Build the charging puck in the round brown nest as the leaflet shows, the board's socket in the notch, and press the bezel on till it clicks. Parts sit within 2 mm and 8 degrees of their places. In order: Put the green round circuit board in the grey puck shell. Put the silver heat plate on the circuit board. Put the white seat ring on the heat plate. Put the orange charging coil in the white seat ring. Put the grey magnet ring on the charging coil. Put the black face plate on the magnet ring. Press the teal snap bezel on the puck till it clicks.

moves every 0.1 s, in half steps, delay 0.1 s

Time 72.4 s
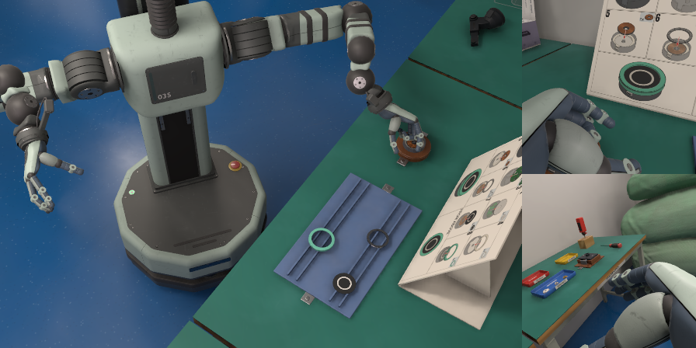C552 R395767452579545459456495410080t513490603i518589604m503590605r489590602e319778520 L584805501508564424401499488027t512488605i513434606m506463562r492466555e562780597

L449500411496506498500
L449502411496506498500
L451504411498506499500
L453506412498506499500
L455510417498506499500
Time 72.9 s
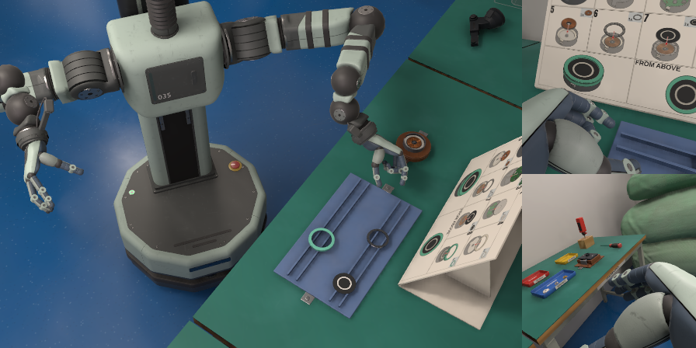C552 R395767452579545459456495410080t513490603i518589604m503590605r489590602e319778520 L571806477505562422400500494027t512488605i513434606m506463562r492466555e563765571

L458512425498504499500
L465514439498504499500
L473514456
L485514474
L492512488
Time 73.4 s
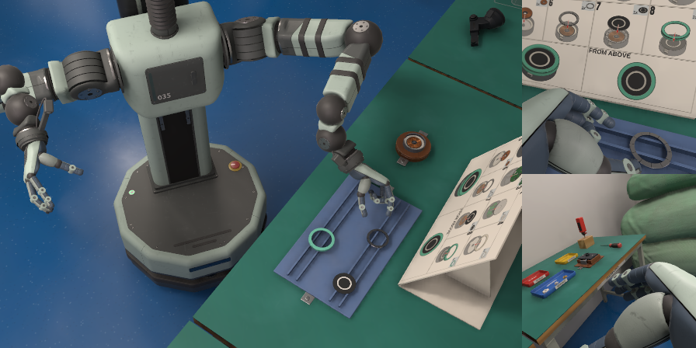C552 R395767452579545459456495410080t513490603i518589604m503590605r489590602e319778521 L562810462503562421400500496027t512488605i513433606m506463562r492466555e559761554

L497508497
hold
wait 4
L501498503
hold
hold
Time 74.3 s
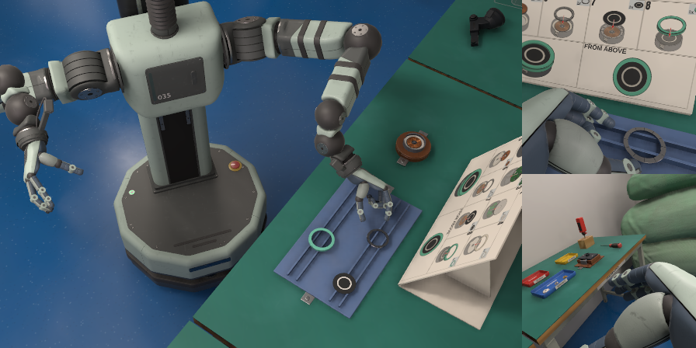C552 R395767452579545459456495410080t513490603i518589604m503590605r489590602e319778521 L562811461503562421400500496027t512488605i513433606m506463562r492466555e558761553

hold
L501498494
L503500484
L506506472
L508510466e492512473
L506516470
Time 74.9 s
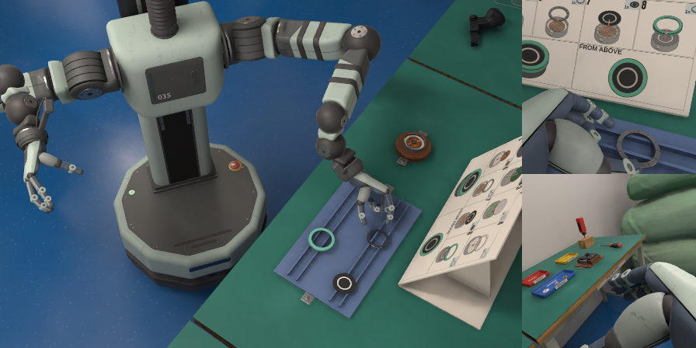C552 R395767452579545459456495410080t513490603i518589604m503590605r489590602e319778521 L563812456503562421400500496027t512488605i513433606m506463562r492466555e557762549

L504518480
L502516490
L501512498
hold
hold
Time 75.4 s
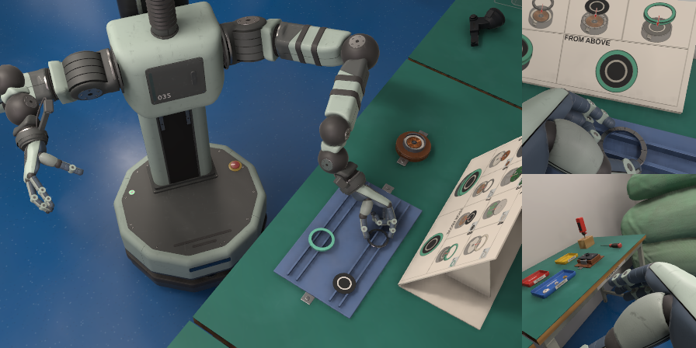C552 R395767452579545459456495410080t513490603i518589604m503590605r489590602e319778521 L564816452503562421400500496027t513488605i513433606m506463562r492466555e556764547

hold
Li500500499
hold
Lt500495500
hold
Lt500495500
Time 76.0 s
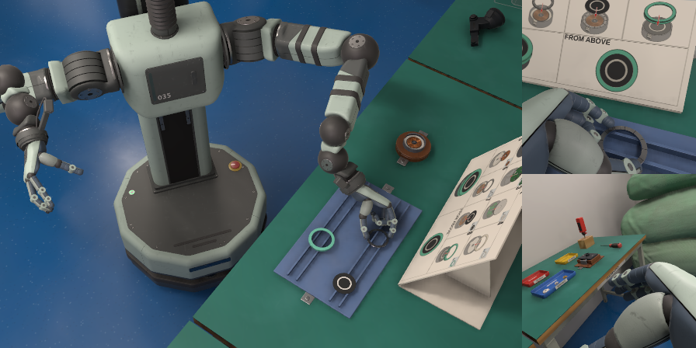C552 R395767452579545459456495410080t513490603i518589604m503590605r489590602e319778521 L564816452503562421400500496027t513487605i513433605m506463562r492466555e556764547

Lt499495500
Lt499498500
Lt499496499i500504500
Lt499493498i500507500m500500497r500500498
hold
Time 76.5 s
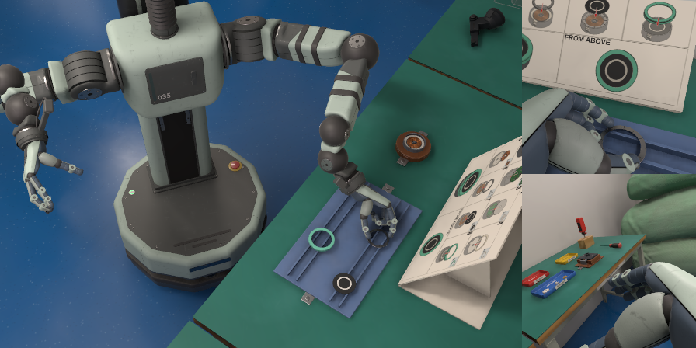C552 R395767452579545459456495410080t513490603i518589604m503590605r489590602e319778521 L564816452503562421400500496021t514482605i513435605m506463562r492466555e556764547

L501498503r500500497
L501490503m500500497
L502482501t500496499i500504499r500500498
L500472500t500498500i500503500m500500497r500500498
L497474501m500500499r500499498
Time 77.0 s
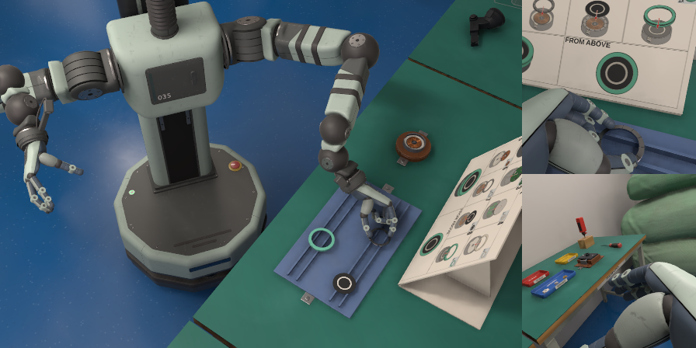C552 R395767452579545459456495410080t513490603i518589604m503590605r489590602e319778521 L564813452503562421400500496021t513482604i513435605m506463557r492466552e556763547

Lr500499499
Lm500500501
hold
hold
L505492509
L509484519
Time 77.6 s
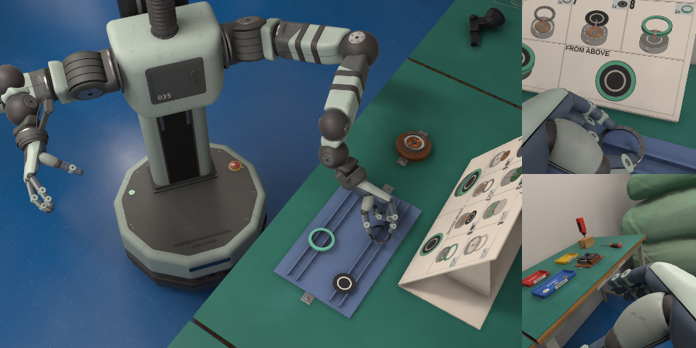C552 R395767452579545459456495410080t513490603i518589604m503590605r489590602e319778521 L564811452503562421400500496021t513482604i513435605m506463557r492466550e556762548

L516480539500498500500
L523482558
L536484579502498501500
L542484594503496499500
L544488604504496500500
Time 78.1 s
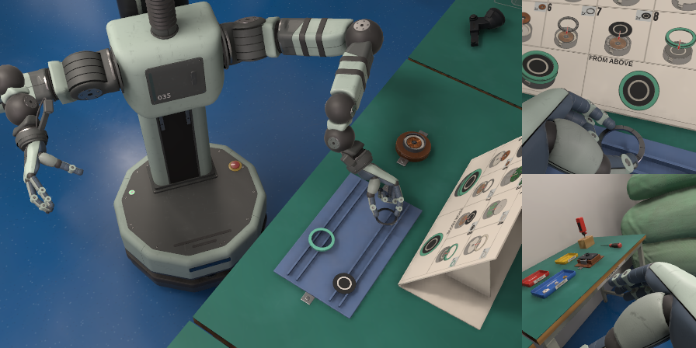C552 R395767452579545459456495410080t513490603i518589604m503590605r489590602e319778521 L570807467504562422400500495021t513482604i513435605m506463557r492466550e562763565

L544490604504496500500
L546494605504494500500
L546496605504494500500
L546498605504494502500
L544502604504494502500
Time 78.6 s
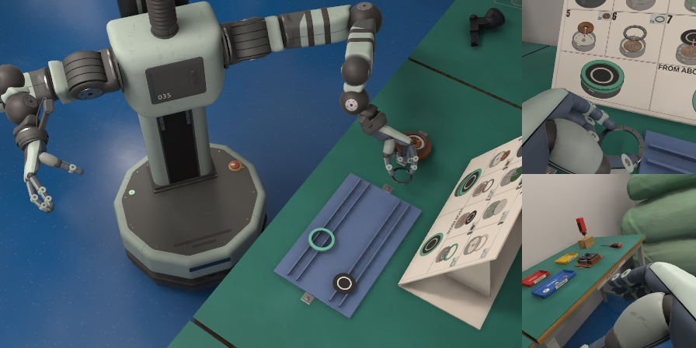C552 R395767452579545459456495410080t513490603i518589604m503590605r489590602e319778521 L583805495508565425400500490021t513482604i513435605m506463557r492466550e563778593

L541506596
L537508586503496499500e469564572
L530510572
L524514556
L515514535
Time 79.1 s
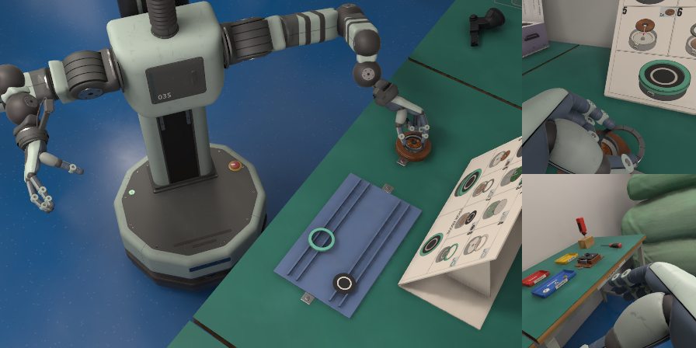C552 R395767452579545459456495410080t513490603i518589604m503590605r489590602e319778520 L592808517510567426401500487021t513482604i513435605m506463557r492466550e555794611

L507514518
L501508507
hold
L499498502
hold
hold
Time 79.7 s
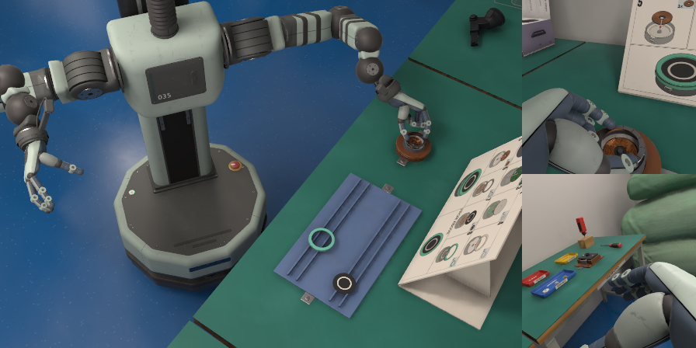C552 R395767452579545459456495410080t513490603i518589604m503590605r489590602e319778520 L594810521510567426401501487021t513482604i513435605m506463557r492466550e553797614

L499502502
L497504503
L497504503
L497504503
L499504502
hold
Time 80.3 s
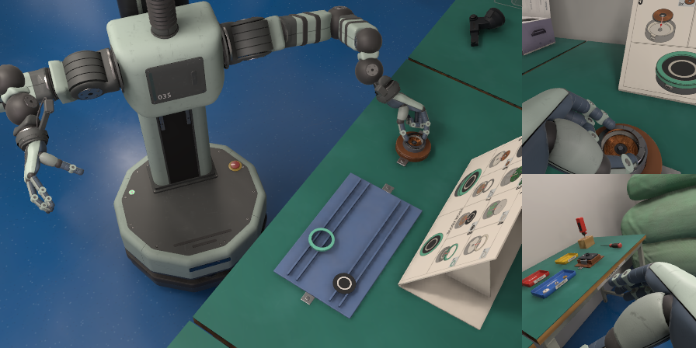C552 R395767452579545459456495410080t513490603i518589604m503590605r489590602e319778520 L594811521510567426401500487021t513482604i513435605m506463557r492466550e552798614

hold
hold
Li500502500r500500501
Lt500501500i500501500m500501503r500500503
Lt500505500i500499500m500500504r500501504
Lt500506500m500500505r500501504
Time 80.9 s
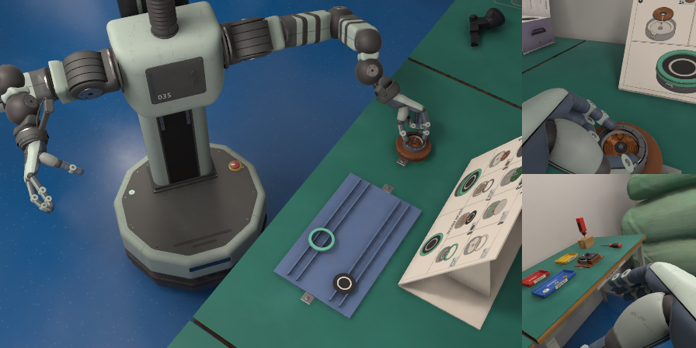C552 R395767452579545459456495410080t513490603i518589604m503590605r489590602e319778520 L594812521510567426401500487022t513483604i512435606m506464559r492466553e552798614

hold
Li500499500
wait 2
L499496502
L499490502
L499484502
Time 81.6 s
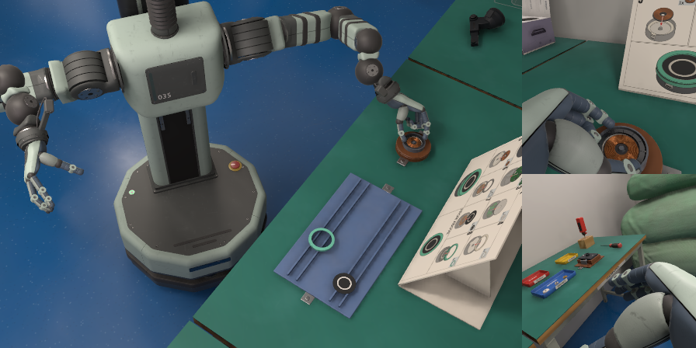C552 R395767452579545459456495410080t513490603i518589604m503590605r489590602e319778520 L594811521510567426401501487027t513488604i512434606m506463563r492467555e553797614

L499482502
L497484501e504484495
L497490501
hold
hold
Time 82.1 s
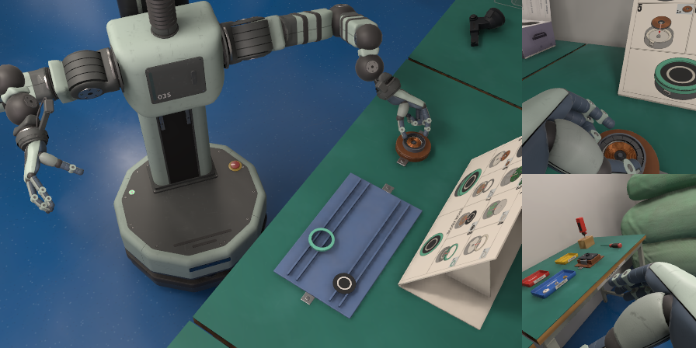C552 R395767452579545459456495410080t513490603i518589604m503590605r489590602e319778520 L594808521510567426401500487027t513488604i512434606m506463563r492467555e553795613

hold
L496494494
L489488484e513474486
L477486466500502500500e520456474
L466488446
L456490426502504501500
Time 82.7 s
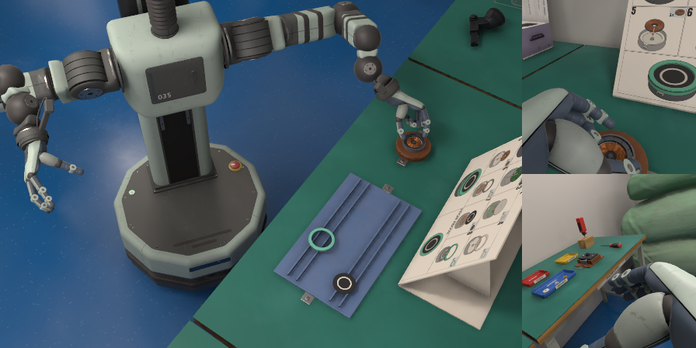C552 R395767452579545459456495410080t513490603i518589604m503590605r489590602e319778520 L591806516510567426401500487027t513488604i512434606m506463563r492467555e558787608

L448492412502506501500
L443494404500508500500
L442496403500510500500
L442496403500512500500
L442496403500512500500
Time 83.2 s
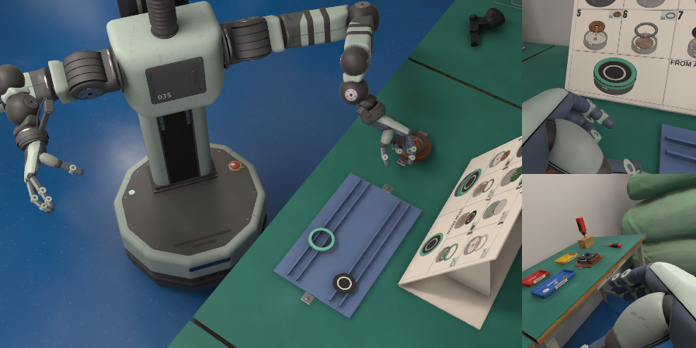C552 R395767452579545459456495410080t513490603i518589604m503590605r489590602e319778520 L577805491504568426400500494027t513488604i512434606m506463563r492467555e564771582

L442500403500514500500
L443500404500514500500
L443502404502514501500
L443502404500514500500
L442504403500514500500
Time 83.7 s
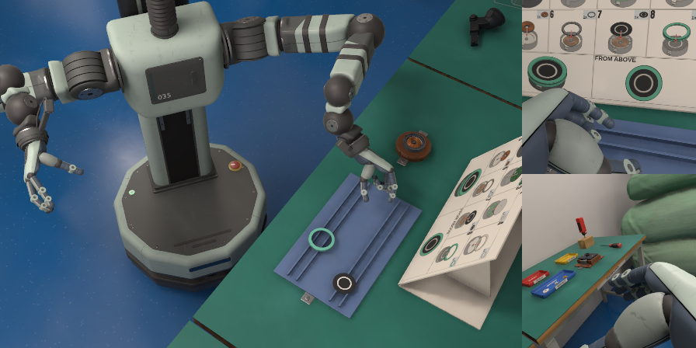C552 R395767452579545459456495410080t513490603i518589604m503590605r489590602e319778521 L561805464495568427400500507027t513488604i512434606m506463563r492467555e560761557

L443506404500512500500
L445508406499508502500
L449510415499506502500
L458510430500504500500
L466512446500504500500
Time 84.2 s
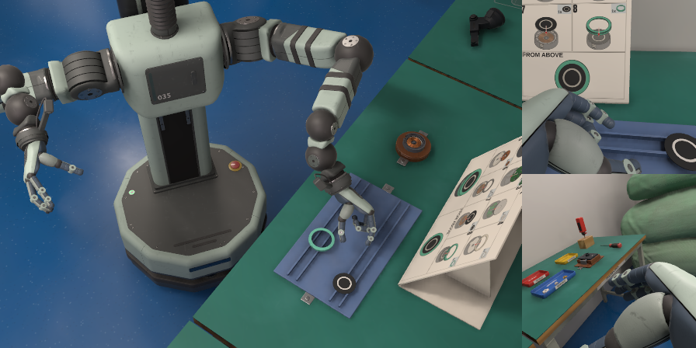C552 R395767452579545459456495410080t513490603i518589604m503590605r489590602e319778521 L547807439488568428401499515027t513488604i512434606m506463563r492467555e548759535

L478514465
L488512482498502499500
L496506494
hold
hold
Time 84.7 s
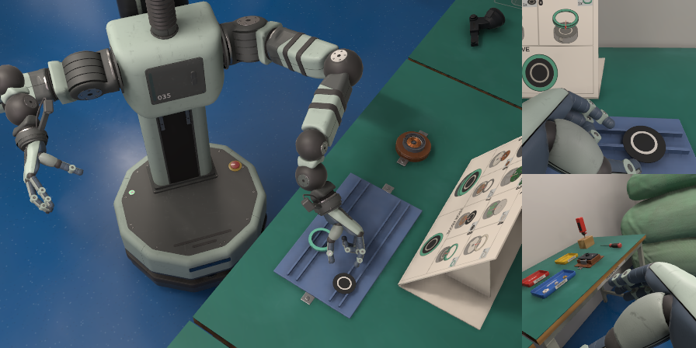C552 R395767452579545459456495410080t513490603i518589604m503590605r489590602e319778521 L542810432487568428401500517027t513488604i512434606m506463563r492467555e545761530

hold
hold
L501500494e497510492
L500502485
L500508474
L501512468
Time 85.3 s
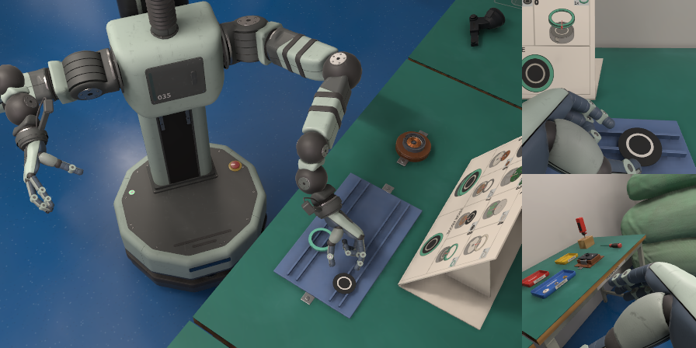C552 R395767452579545459456495410080t513490603i518589604m503590605r489590602e319778521 L542811428487568428401500517027t513488604i512434606m506463563r492467555e543762528

L500516474
L501518483
L501516492
L499512497
hold
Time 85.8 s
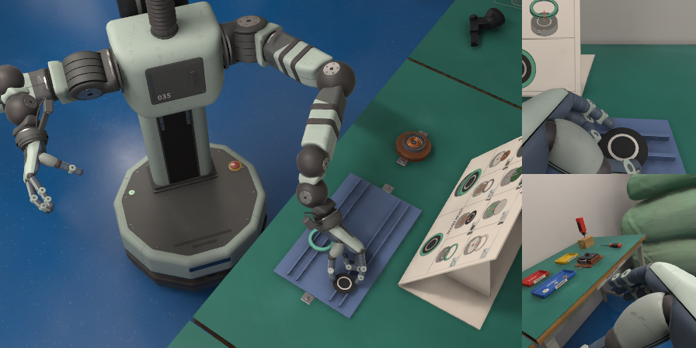C552 R395767452579545459456495410080t513490603i518589604m503590605r489590602e319778521 L542816423487568428401500517027t513488604i512434606m506463563r492467555e540765524

L501500503
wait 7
Lt500496500i500504500
Lt500494500i500505500
Li500506500
Lt499500500i500506500
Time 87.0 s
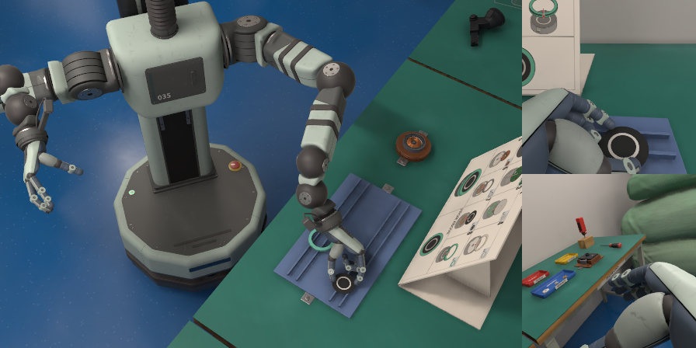C552 R395767452579545459456495410080t513490603i518589604m503590605r489590602e319778521 L542816423487568428401500517022t513485605i513437606m506463563r492467555e540765524

Lt499498499i500504499
Lt500493499i501508498m500500497r500499498
L499496502r500500497
L501490503t500493499i500506499
L501480503t500495499i500504499m500500497r500500498
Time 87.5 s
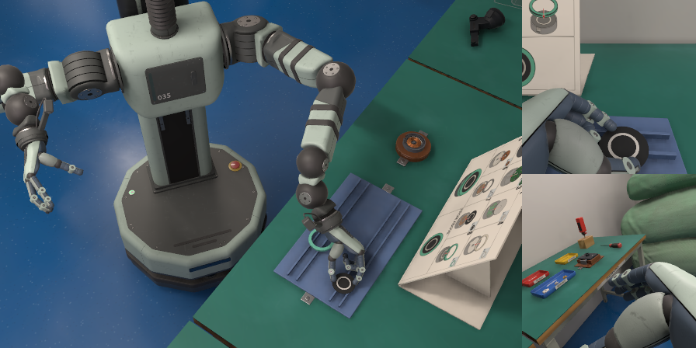C552 R395767452579545459456495410080t513490603i518589604m503590605r489590602e319778521 L542816424487568428401500517023t513486605i513438605m506463560r492466553e540765524

L501472503r500499498
L499476502
L500486500
hold
hold
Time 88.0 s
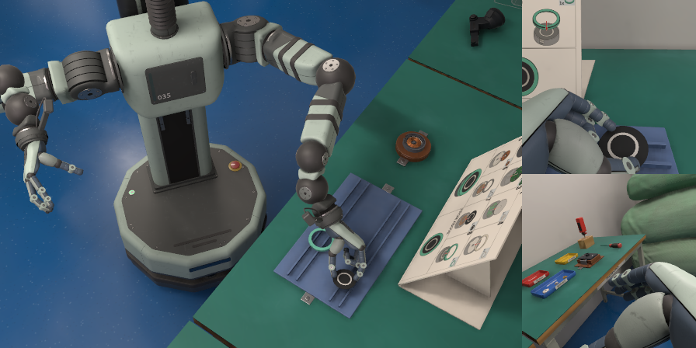C552 R395767452579545459456495410080t513490603i518589604m503590605r489590602e319778521 L542811423487568428401500517023t513485604i512438605m506463557r492465551e540762525

hold
L504492511500498500500
L511486520
L519484537500498500500
L528484556500498500500
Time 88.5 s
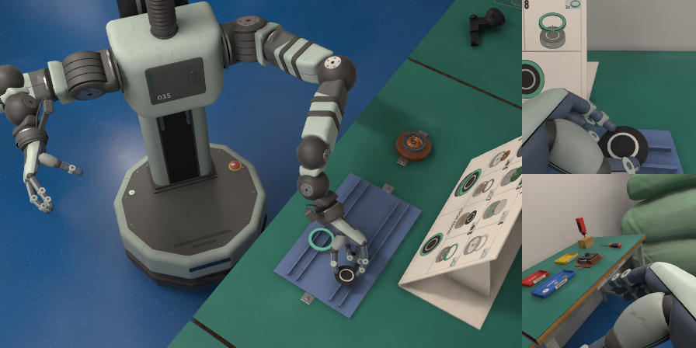C552 R395767452579545459456495410080t513490603i518589604m503590605r489590602e319778521 L544809427488568428401500516023t513485604i512438605m506463557r492465551e543761528

L541484577500496500500
L550486591502494501500
L551490598502492501500
L552490601502490501500e547510579
L554492602504490500500e541512581
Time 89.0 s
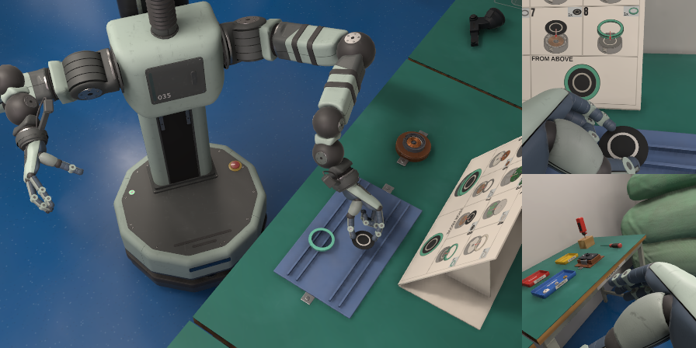C552 R395767452579545459456495410080t513490603i518589604m503590605r489590602e319778521 L557806451493569428400499510023t513485604i512438605m506463557r492465551e556760547

L554494602504488500500
L552494601502486501500
L552496601502486501500
L552496601504486500500e516514583
L552498601504486500500e510512583
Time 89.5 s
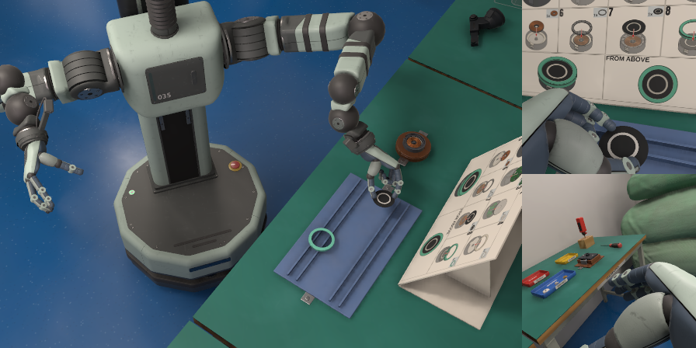C552 R395767452579545459456495410080t513490603i518589604m503590605r489590602e319778521 L570805475500571429400499499023t513485604i512438605m506463557r492465551e562763566

L552500601504488502500
L552502601504488502500
L554504602503490499500
L552504596503492499500
L548506590502494501500e482566577
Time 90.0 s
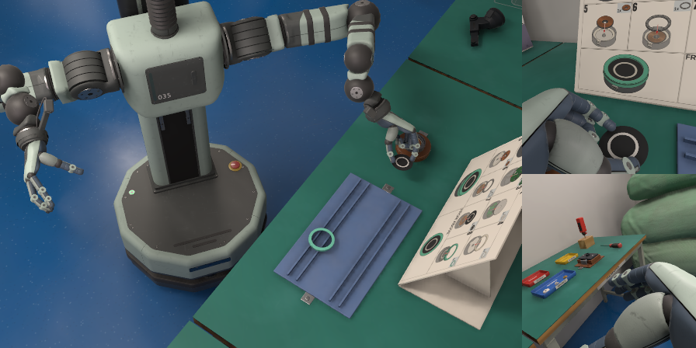C552 R395767452579545459456495410080t513490603i518589604m503590605r489590602e319778521 L586806504507573432401499488023t513485604i512438605m506463557r492465551e563778594

L543508582502494501500e478552571
L535510570e476538561
L527512553501496498500e479528550
L518512534e484516532
L509510519e490506524
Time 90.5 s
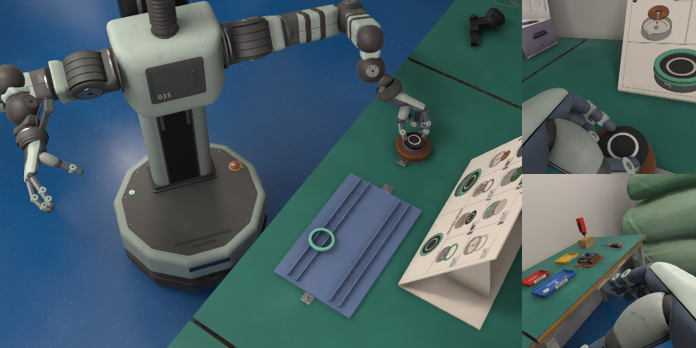C552 R395767452579545459456495410080t513490603i518589604m503590605r489590602e319778521 L594809521510573433401499484023t513485604i512438605m506463557r492465551e557788609

L503508508
hold
hold
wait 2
L497502501499500502500
L496504500
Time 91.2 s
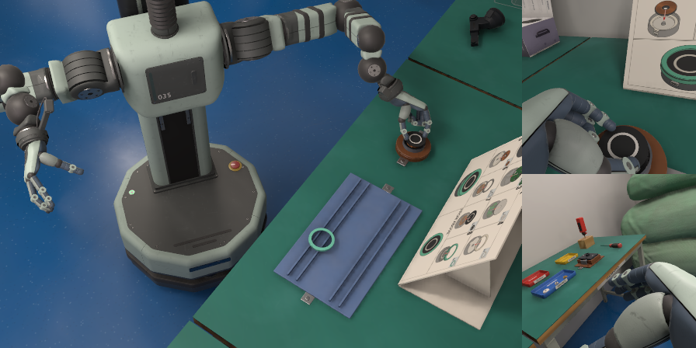C552 R395767452579545459456495410080t513490603i518589604m503590605r489590602e319778520 L595810521510573433401499484023t513485604i512438605m506463557r492465551e556788611

L496506500e499494506
L497506501e499492508
hold
hold
L499498502
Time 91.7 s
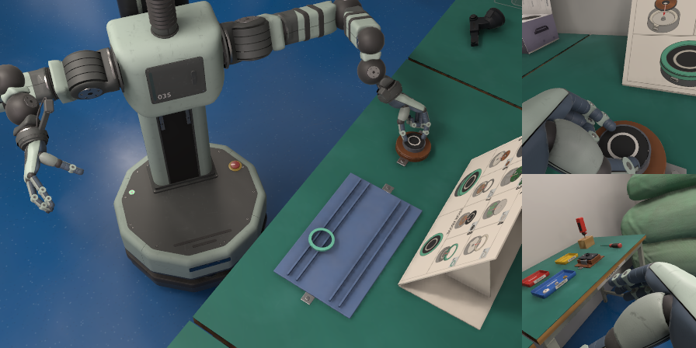C552 R395767452579545459456495410080t513490603i518589604m503590605r489590602e319778520 L594812521509573433401498484023t513485604i512438605m506463557r492465551e556787612

hold
Lt500495500i501504500
Lt500497500i500502500m500500501r500500501
Lt500501500i500499500m500500503r500501503
Lt500503500i500496500m500500505r500501504
hold
Lr500500502
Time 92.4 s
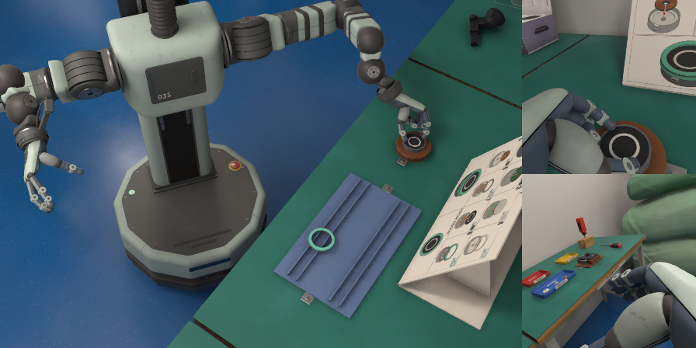C552 R395767452579545459456495410080t513490603i518589604m503590605r489590602e319778520 L594812521509573433401498484025t513487604i513436605m506463561r492466554e556787612

Li500498500
L499494502
L499488502
L499482502
L499482502
L497488501
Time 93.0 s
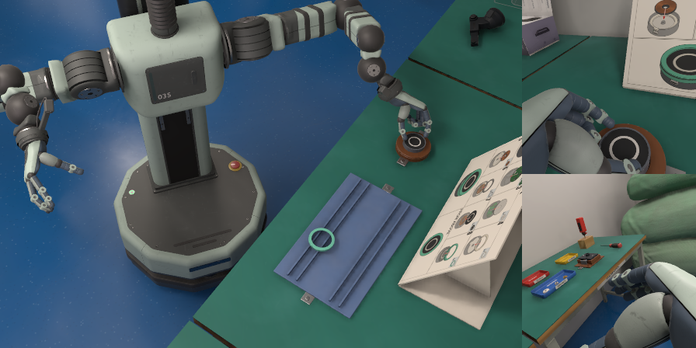C552 R395767452579545459456495410080t513490603i518589604m503590605r489590602e319778520 L594809521509573433401498484027t513488604i513433605m506463562r492466555e556786611

L497494501
hold
hold
L495494496t500502500i500499500e504488500
L488488488500502500500t500505500i500496500e507480490
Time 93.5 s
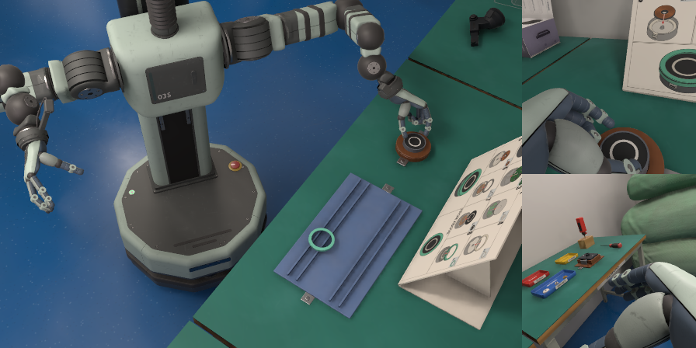C552 R395767452579545459456495410080t513490603i518589604m503590605r489590602e319778520 L594808521509573433401498484027t513488604i513433605m506463562r492466555e557785610

L472486473500504500500i500496500e514474478
L458486460498506499500t500503500
L455490457497508501500
L458490460497508501500
L460492461498508499500
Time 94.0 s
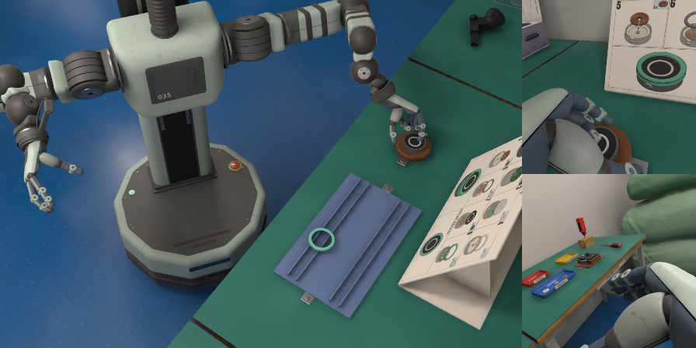C552 R395767452579545459456495410080t513490603i518589604m503590605r489590602e319778520 L586805512506573431401498489034t512492604i513429605m506463562r492466555e561780602

L453494453498510499500
L437498438497518501500
L426498424496524500500
L423498421494528499500e510490446
L422500423494530499500e507498449
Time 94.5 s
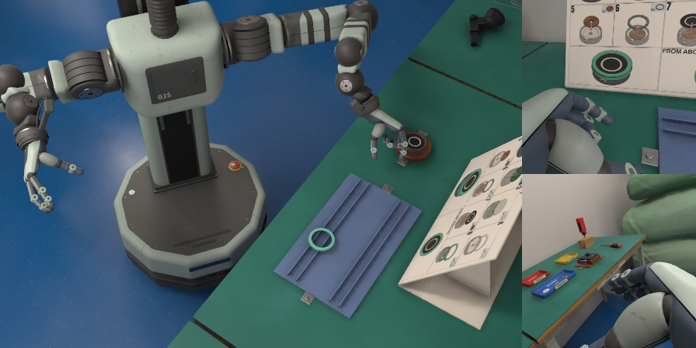C552 R395767452579545459456495410080t513490603i518589604m503590605r489590602e319778520 L570804496495571429400498505034t512492605i513429605m506463562r492466555e564775588

L424502424493532501500e507500449
L425502422493530501500e505502443
L425504422494528499500
L426508424494524499500
L429510428496520500500
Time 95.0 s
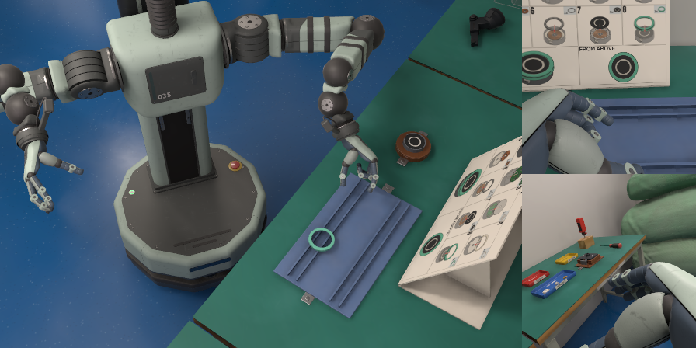C552 R395767452579545459456495410080t513490603i518589604m503590605r489590602e319778521 L551805476478567429404499529034t512492605i513429605m506463563r492466555e565775575

L437512438497514501500
L450512450497510501500
L461512464498506499500
L476514479498504499500
L489510491
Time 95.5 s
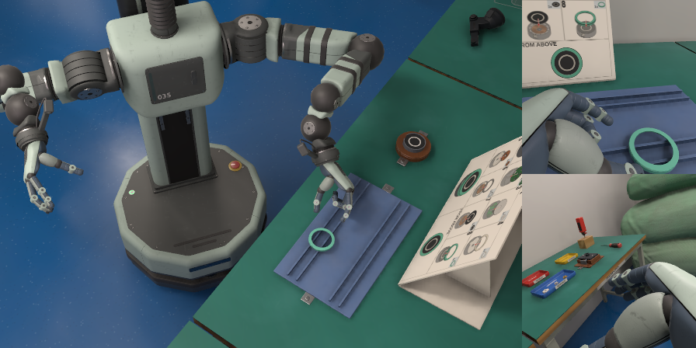C552 R395767452579545459456495410080t513490603i518589604m503590605r489590602e319778521 L536808461469566431409500541034t512492605i513429605m506463563r492466555e562776559

hold
L499500502
hold
hold
L499500493
L496500485
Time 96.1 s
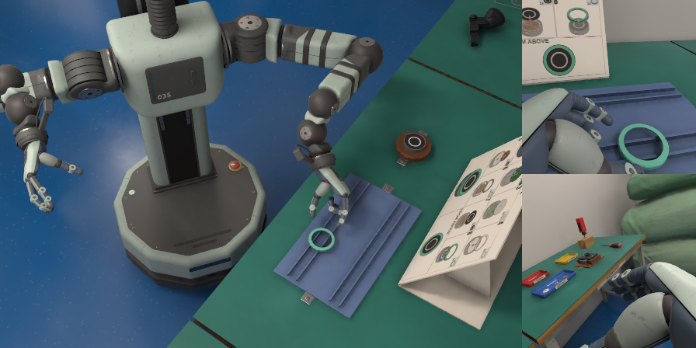C552 R395767452579545459456495410080t513490603i518589604m503590605r489590602e319778521 L534810459468565431409500542034t512492605i513429605m506463562r492466555e562777557

L493504475
L492510468
L494516473
L495518482
L497516492
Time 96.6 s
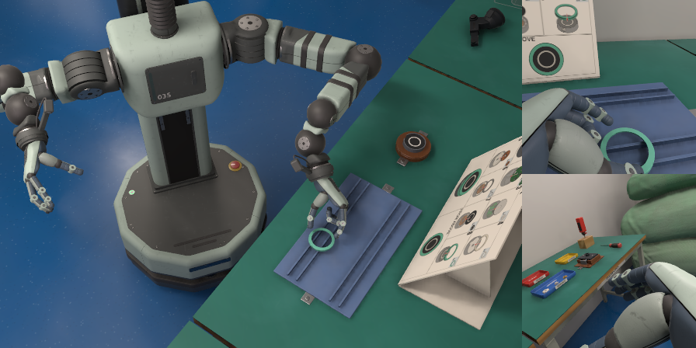C552 R395767452579545459456495410080t513490603i518589604m503590605r489590602e319778521 L532813452468565431409500542034t512492605i513429605m506463563r492466555e560778551

L499512497
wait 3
Li500499500
hold
hold
Lt500496500
Lt500495500
hold
